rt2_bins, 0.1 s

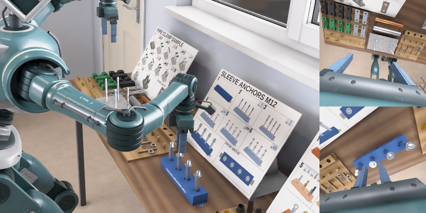R 455 -322 881, -1 -1 -100, -26 -97 1, 30. L 402 253 1089, 0 0 -100, 0 -100 0, 110. Base. Camera -84 -1330 1547, 38 82 -42, 92 -40 4

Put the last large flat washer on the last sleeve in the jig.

0 125 138 130 128 128 128 185 128 128 128 128 128 128 0 128 128 128
